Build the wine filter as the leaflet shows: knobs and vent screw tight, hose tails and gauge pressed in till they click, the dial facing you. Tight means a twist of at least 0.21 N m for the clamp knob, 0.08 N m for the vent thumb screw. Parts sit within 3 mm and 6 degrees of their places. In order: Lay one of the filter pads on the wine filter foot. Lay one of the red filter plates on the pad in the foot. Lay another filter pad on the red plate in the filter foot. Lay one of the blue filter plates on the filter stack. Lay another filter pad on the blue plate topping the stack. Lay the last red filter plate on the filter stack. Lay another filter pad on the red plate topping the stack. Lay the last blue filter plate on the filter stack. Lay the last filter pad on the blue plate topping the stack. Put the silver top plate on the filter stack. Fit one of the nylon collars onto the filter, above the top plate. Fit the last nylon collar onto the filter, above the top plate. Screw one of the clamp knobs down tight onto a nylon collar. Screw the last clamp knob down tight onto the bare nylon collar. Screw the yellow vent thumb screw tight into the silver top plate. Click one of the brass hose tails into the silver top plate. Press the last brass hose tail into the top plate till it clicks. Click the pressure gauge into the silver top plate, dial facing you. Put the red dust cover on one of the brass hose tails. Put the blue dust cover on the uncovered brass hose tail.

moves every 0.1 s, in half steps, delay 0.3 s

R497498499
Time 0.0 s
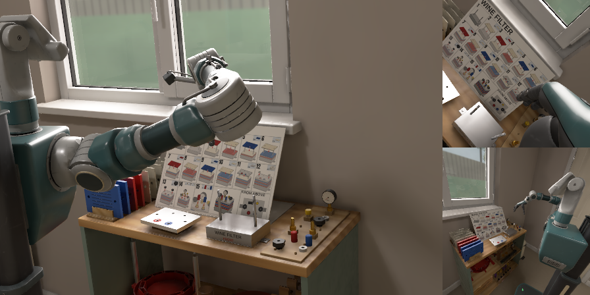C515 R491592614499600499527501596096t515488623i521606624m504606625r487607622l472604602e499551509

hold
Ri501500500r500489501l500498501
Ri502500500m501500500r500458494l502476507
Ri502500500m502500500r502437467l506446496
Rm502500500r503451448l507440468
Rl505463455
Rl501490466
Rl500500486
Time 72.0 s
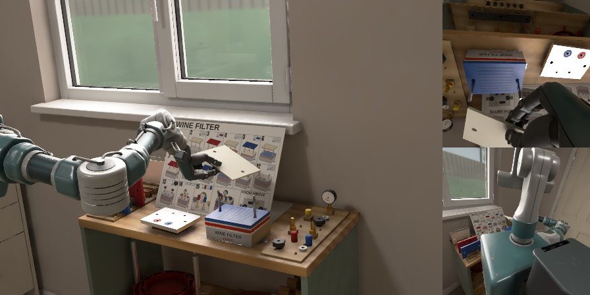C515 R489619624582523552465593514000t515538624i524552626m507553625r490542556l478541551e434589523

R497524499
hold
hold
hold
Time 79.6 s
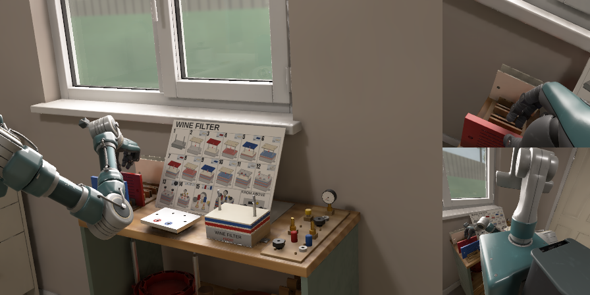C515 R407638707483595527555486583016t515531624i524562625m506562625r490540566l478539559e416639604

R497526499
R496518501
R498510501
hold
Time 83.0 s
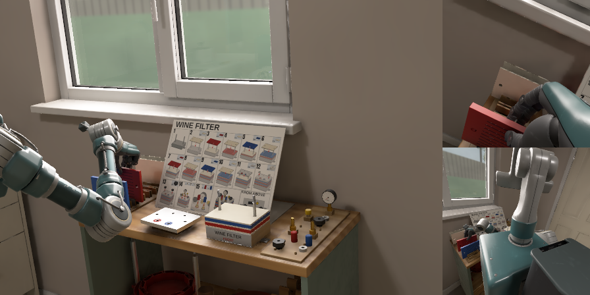C515 R407639707483595527554486583005t515536624i524557625m506556625r490541558l479540553e415640603

R550462470483464452500
R564462455479460447500
R571464448477458443500
R572470446475458444500
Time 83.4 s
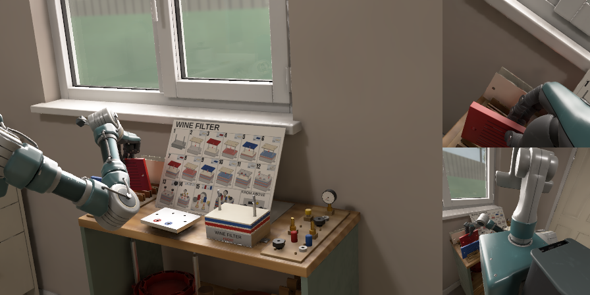C515 R412632704499598519539482590005t515536624i524557625m506556625r490542556l478542551e421633605

R570472442475458444500
R568476439474458445500
R565480436472458447500
R564486434472458447500t500516494
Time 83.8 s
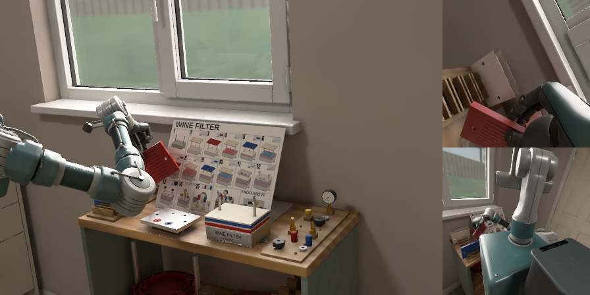C515 R429625693535593509503490599005t516536624i524557625m506556625r490543556l478542551e434620597

R562488431469458446500
R561492426468458447500e522454414
R560496424468458447500
R563500421466458448500
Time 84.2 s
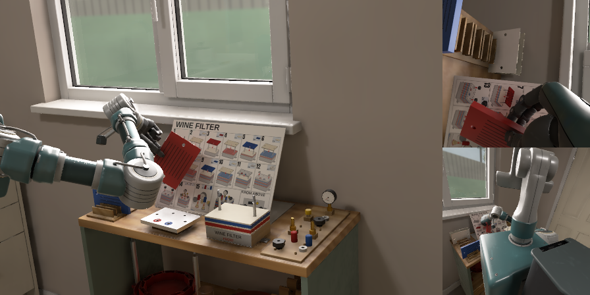C515 R445621679566574508472514595005t515536624i524557625m506556625r490543556l478542551e442610583

R562504416465458451500
R564508412465458451500
R568512407463458450500
R569516404461458451500
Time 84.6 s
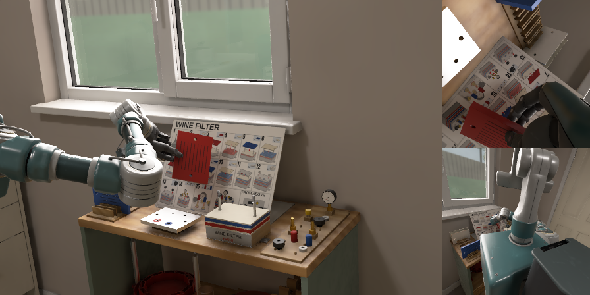C515 R460619662586547518457549576005t515536624i524557624m506557625r490543556l478542551e446601563

R572520402461460451500
R572526402459460453500
R573530404458458454500
R565534414460460457500
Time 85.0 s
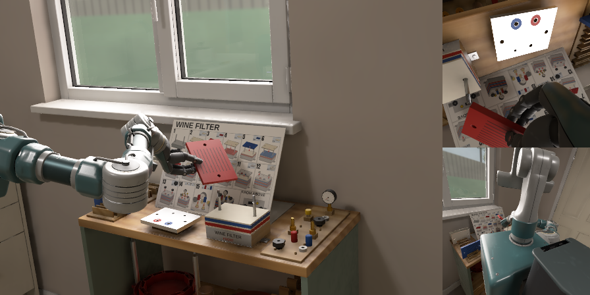C515 R475622643590523537461580545005t515536624i524556624m506557625r490543556l478542551e442595540

R553534432465466461500
R534532456470474469500
R514526481481484482500
R502518496492492491500i499495499m500492496
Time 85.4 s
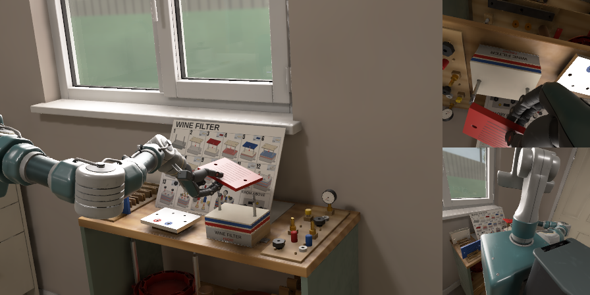C515 R490628624581508559482598511005t515536624i524556624m506557625r490543556l478542551e433590521

R497508499
R497500499499500498500
hold
hold
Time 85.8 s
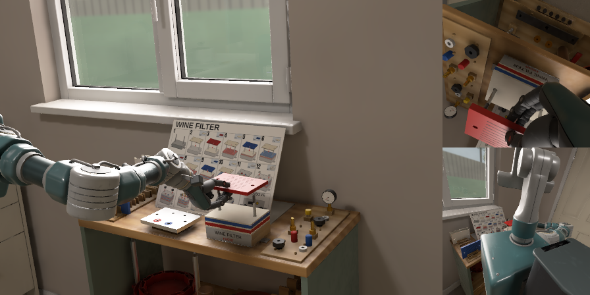C515 R494633621574506567494600498005t515536624i524557625m506557625r490543556l478542551e430590518

hold
hold
R498498501
hold
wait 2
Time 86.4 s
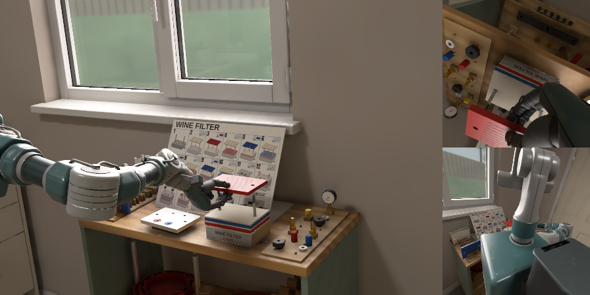C515 R494633621575506566494600498005t515536624i524556625m506557625r490543556l478542551e430590518

R497500499498498501500
R497504499497498502500t502515495i499494498
R497510499495500503500
R498514501495500503500
R498514501
R497514499
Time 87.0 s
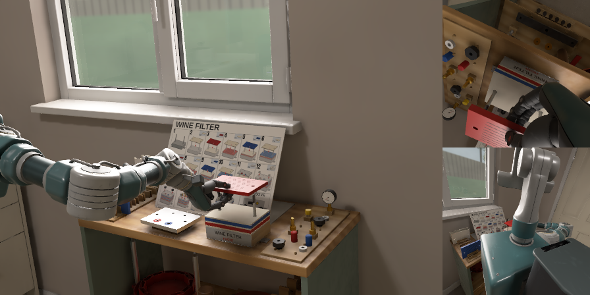C515 R494634621574508567493600496005t515536624i524556625m506556625r490543556l478542551e430590518

R497514499
R497512499
R498512501
R497514502
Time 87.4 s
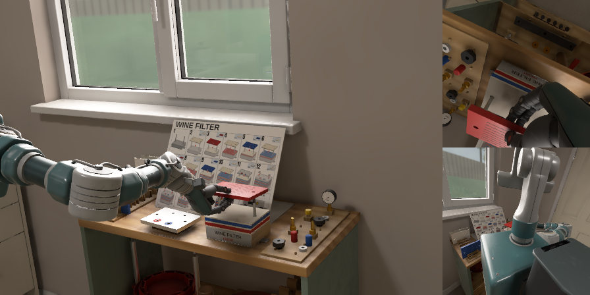C515 R494638621574510567492600494005t515536624i524556625m506556625r490543556l478542551e431591519

R496512501
R496508501
hold
hold
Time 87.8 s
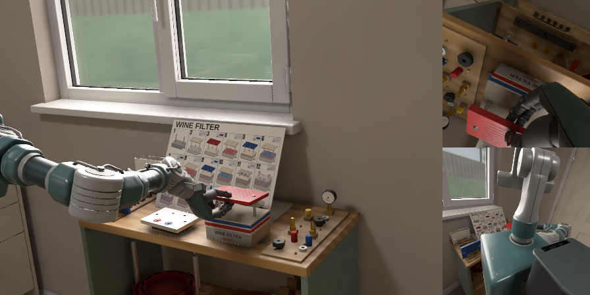C515 R494641621574510567492599494005t515536624i524556625m506556625r490543556l478542551e431592519

hold
R498500501497500502500t501508497i499498499m500496498
R498504501495500503500t501500500i500499500m500499500
R498516501493500507500t500499500i500501500m500501500
R497528499492500510500t500499500i500502500m500502500
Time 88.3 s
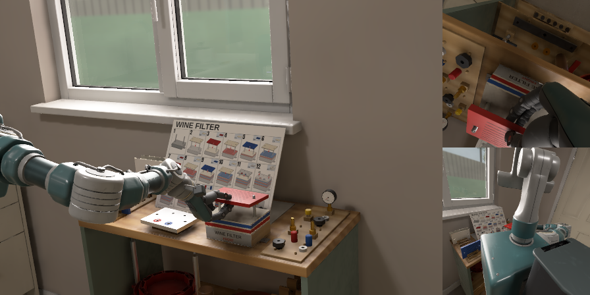C515 R494642621574510567492600494005t515536624i524556625m506556625r490543556l478542551e431592519

R495522496t500499500i500503500m500502500
R491510489t500498500i500503500m500503500
R485506481498500501500
R482504476m500504500
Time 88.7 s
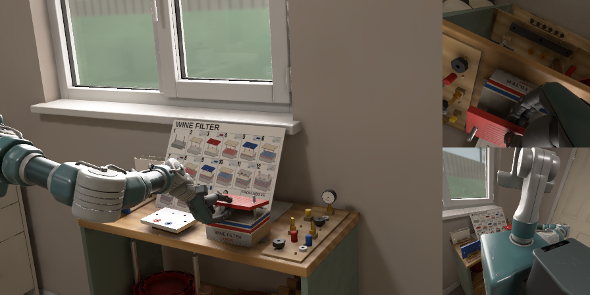C515 R494646621573517566487599490009t515534624i524557625m507558625r490543556l478542551e432593521

R479500475504504502500m500503500
R472494483509510506500
R461482509518522517500i500501500r500499501l500499501
R450470540530534528500m500499500r500499502l501497503
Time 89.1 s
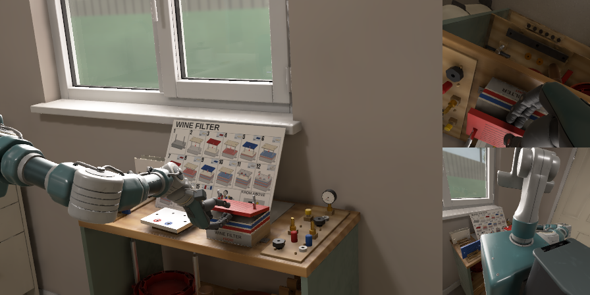C515 R492648617573519566485598488014t515532624i524560625m507562625r490543556l478542551e431592519

R438460569537542535500i500501500r500498506l501498505e526512536
R431458584539546537500r500499504l500499503e536516551
R427458593538546540500l500501504e542524571
R427462600538546540500r500500502l501499504e543532584
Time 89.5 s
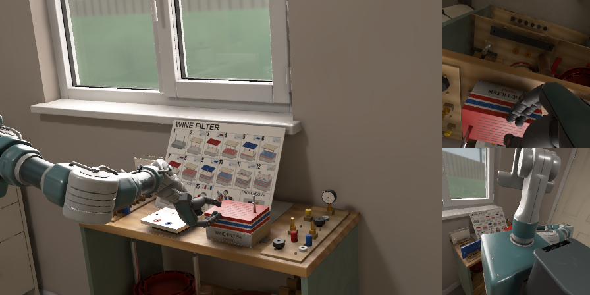C515 R484644618580520557473596505015t515532624i524561625m507563625r490542557l478541552e430592517

R428466605536546541500l501499504e543530598
R429470607536546543500r500500502e537532607
R432476607536546543500r500500502
R434480608534544545500r500500502
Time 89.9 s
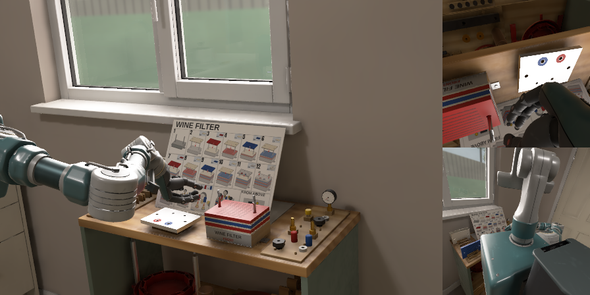C515 R470637636588532534455579541015t515532624i524561625m507562625r490541561l478540557e438597533

R438482610534544545500r500500502
R441484611532544546500r500500502
R442486612531544547500
R447488612531544547500
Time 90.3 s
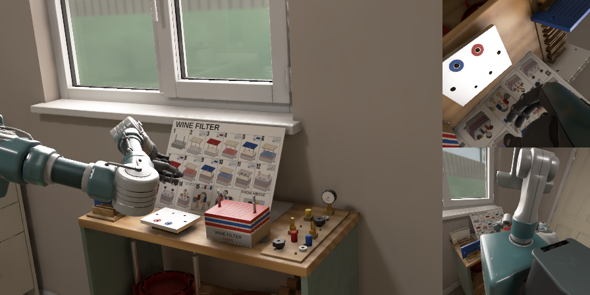C515 R456632658583554516454550573015t515532624i524561625m507562625r490541564l479539559e445604558

R450490614530544545500
R453492615528544546500
R459494616527544549500
R463496615527542549500
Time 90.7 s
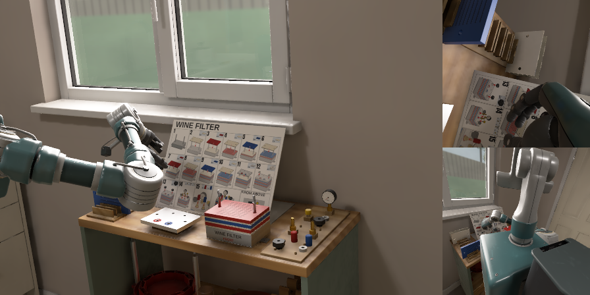C515 R443630682563577505471517594015t515532624i524561625m507562625r490541566l479539560e442611583

R468498615527542549500
R469500614526542550500
R475506607526542550500e454492571
R478512598523542550500e471472555
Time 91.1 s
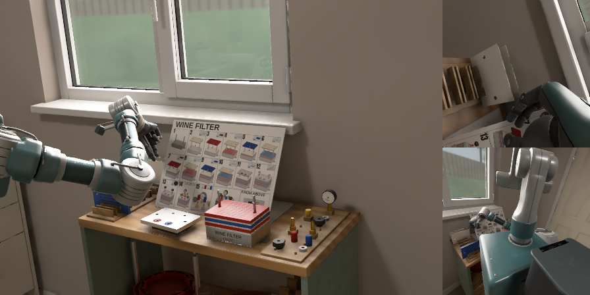C515 R433629707533594506501494600015t515532624i524561625m507562625r490541566l479539560e432616606

R487520575521538543500e484474534
R495526551518530538500e492486517
R500528526512520526500e503492501
R503526508509512513500e510496493
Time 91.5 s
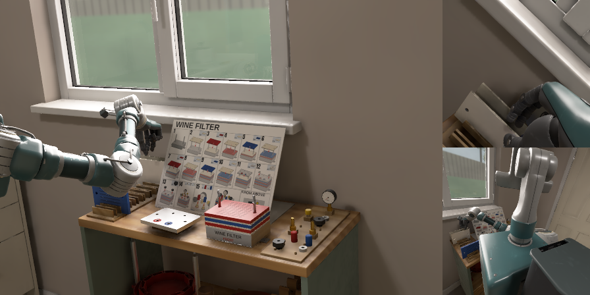C515 R426631730499599516537485592015t515532624i524561625m507562625r490541566l479539560e422614622

R502516499e509500492
hold
hold
hold
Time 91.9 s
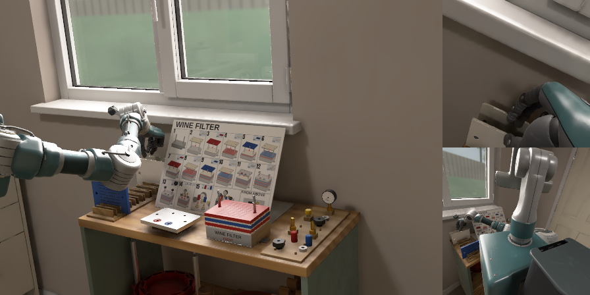C515 R425636738483595526554487583015t515532624i524561625m507562625r490541566l479539560e422612623

hold
R499500498
R499502498
hold
R498500497
hold
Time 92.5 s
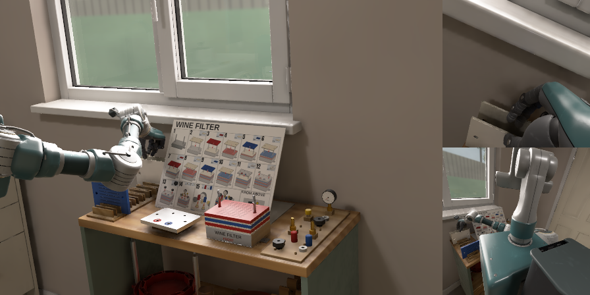C515 R425637738482595527555486583015t515532624i524561625m507562625r490541566l479539560e422612623

hold
R503506498
R506514498500502500500e505494497
R505524497e509490496
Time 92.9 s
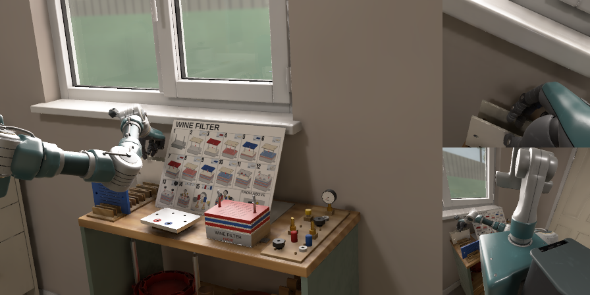C515 R425637738482595527554486583015t515532624i524561625m507562625r490541566l479539560e423612622

R502526499e509488496
R499524498e508492497
R497516499e504492499
hold
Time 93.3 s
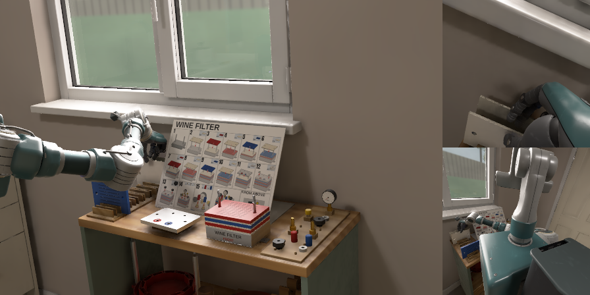C515 R426641737483595527555487582015t515532624i524561625m507562625r490541566l479539560e424612622

hold
R499500498
hold
Rt500503500i500498500m500498500
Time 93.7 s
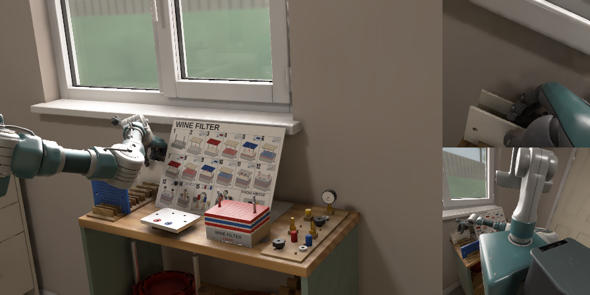C515 R426644737483595527555486582015t515532624i524561625m507562625r490541566l479539560e425610621

Rt500505500i500496500m500496500
Rt500505500i500496500m500496500
Rt500505500i500496500m500495500
Rt500505500i500496500m500495500
Rt500505500i500496500m500495500
Rt500500499i500495500m499500500
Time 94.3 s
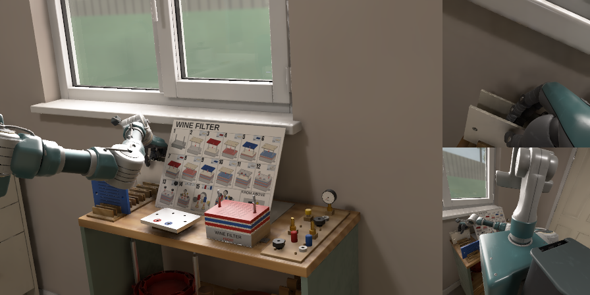C515 R426644737483595527555486582007t515536624i524558625m507558625r490541566l479539560e425610621

Rt500505498i499499499m499498499
Rt501511496i498497498m499496497r500500498l500500499
Rt501516495i498496498m500494497r500500497l501500497
Rt502516495i499494498m500493497
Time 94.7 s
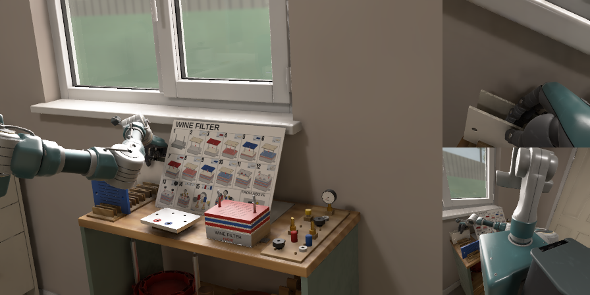C515 R426644737483595527555486582002t515538625i525555626m507555626r490541566l479539560e425610621

Rt502514495r500500497l501501497
R497496499i499493497r500500497
R497484499t501513495l500500498
R497470499r500500497l500500498
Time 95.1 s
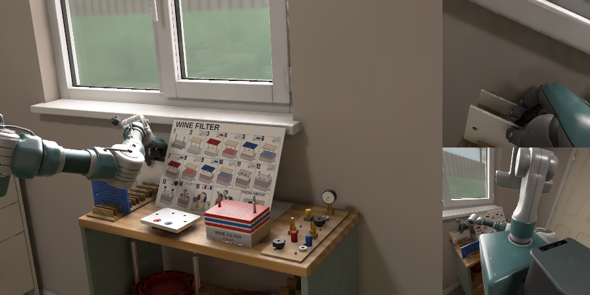C515 R426645737483595527555486582000t515541624i524555625m506555625r490541563l479539557e425610621

R497460499
R497456499r500501497l500501498
R489444495
R479430490
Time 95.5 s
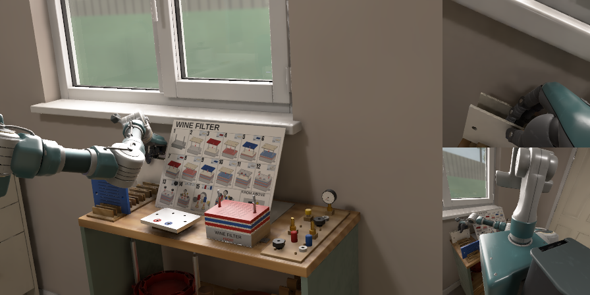C515 R426642737483595527555486582000t515541624i524555625m507555625r490540560l479540554e425609621

R462412472r499501498l500501499
R448406453498498497500e526464481
R448416436490484478500e531450477
R463434426483468459500e533440474
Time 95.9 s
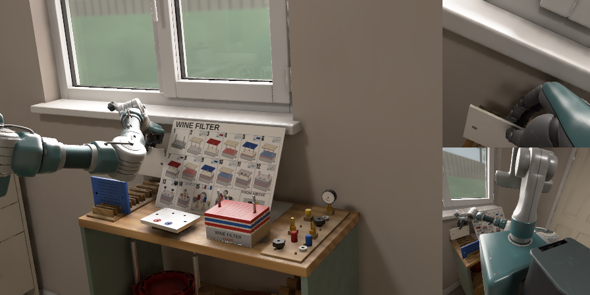C515 R425630736483595528555486582000t515540624i524555625m507555625r490541557l479540552e427604621

R484454422479458449500
R501470418475456447500
R519482416475456447500
R530488415473456448500
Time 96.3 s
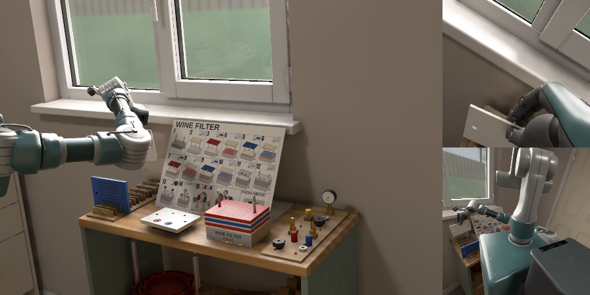C515 R416613724495598521543483589000t515540624i524555625m507555625r490542556l478541552e433595616

R543496412473456448500
R551500409471456449500
R561506407471456452500e529472414
R567508406471456452500e524472405
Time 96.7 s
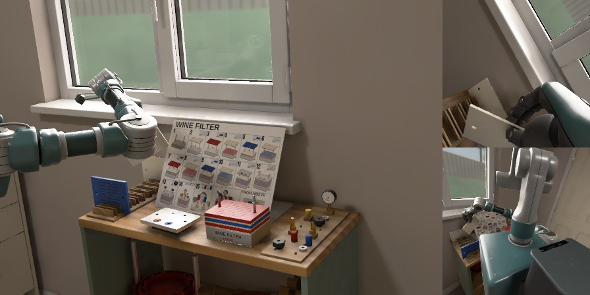C515 R421608705528596508507490599000t515540624i524555625m507555625r490542556l478541552e441585606

R572510405471456452500
R576512405469456453500
R582514403468456454500
R585518403468456454500
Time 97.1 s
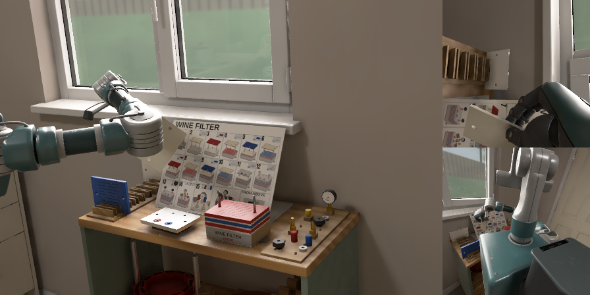C515 R435608685559580505475513596000t515540624i524555625m507555625r490542556l478541552e447579587

R585518403469456456500i498494498m499492496r500501500l500501499
R585518403467456457500e482496390
R586522401464456457500
R587522402464454457500
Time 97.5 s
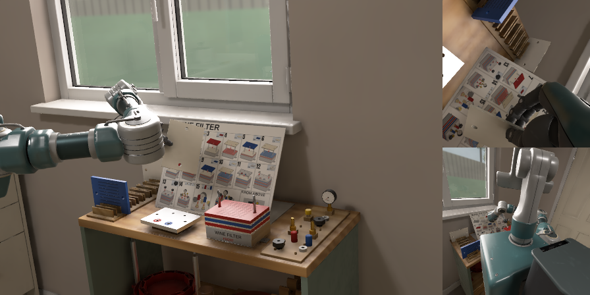C515 R454611665580558513455544578000t515540624i524555625m507555625r490542556l478541552e448578564

R585526403464454459500
R582530406462454460500
R573536411462454460500
R565542421462454460500
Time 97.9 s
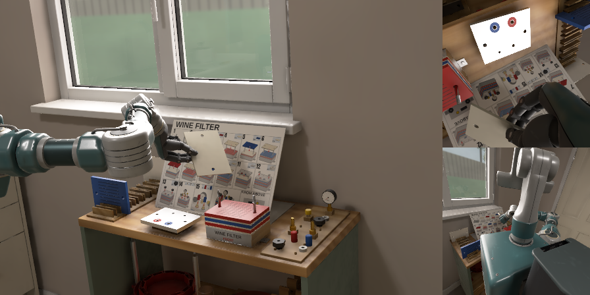C515 R473615645588536531453574548000t515540624i523555625m506554625r490543556l478542551e444578541

R549550439464458466500
R530552459470464472500
R513548480480476480500
R504536492488488489500
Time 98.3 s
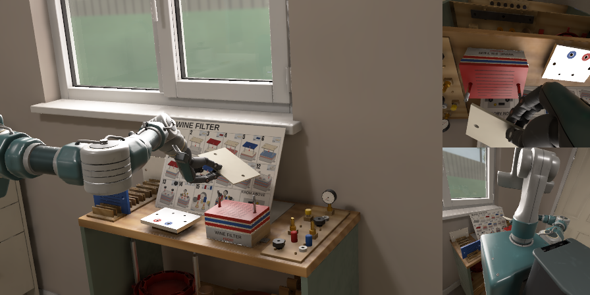C515 R490622627582522553467594511000t515540624i523555625m506554625r490543556l478542551e436581525

R500520500495494496500
hold
hold
hold
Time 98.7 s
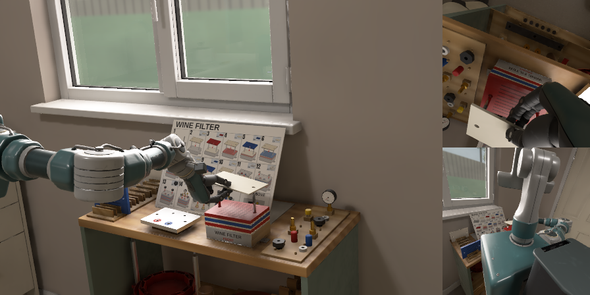C515 R494632621574520564482598491000t515540624i523555625m506554625r490543556l478542551e433583521

R496498501
R496498501499500498500
R496500501498500497500
R496504501495500496500
R496506501493500493500
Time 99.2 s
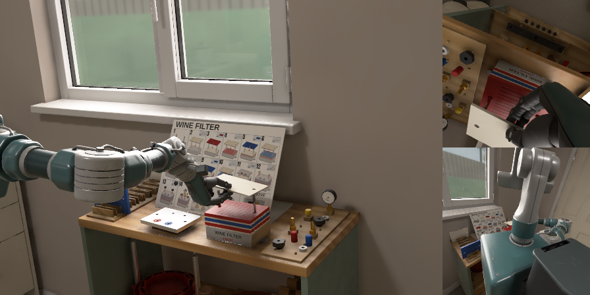C515 R494633621573520565482598490000t515540624i523555625m506554625r490543556l478542551e433583521

R494508499492500491500
R493510497492500491500
R496510498492500491500e504498507
R497512499
